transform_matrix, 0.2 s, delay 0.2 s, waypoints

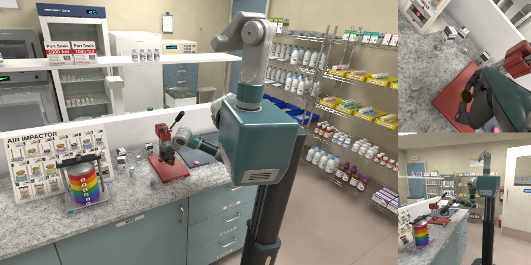R 272 -410 103, 0 1 -100, 57 -82 -1, 13, tips 17 26 106, 18 64 108, 6 44 67, -10 41 60, -22 41 54. Base. Camera 302 597 789, -17 -88 -45, -99 16 5
matrix: 0.820 0.572 -0.003 0.272 0.572 -0.820 0.008 -0.410 0.002 -0.008 -1.000 0.103; gripper: 0.013; thumb: 0.017 0.026 0.106; index: 0.018 0.064 0.108; middle: 0.006 0.044 0.067; ring: -0.010 0.041 0.060; little: -0.022 0.041 0.054
base: 0.000 0.000 0.000

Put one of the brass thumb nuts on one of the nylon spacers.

matrix: 0.829 0.560 -0.003 0.440 0.560 -0.828 0.015 -0.361 0.006 -0.014 -1.000 0.163; gripper: 0.010; thumb: 0.017 0.027 0.106; index: 0.018 0.061 0.107; little: -0.021 0.041 0.054
base: -0.001 0.000 -0.001
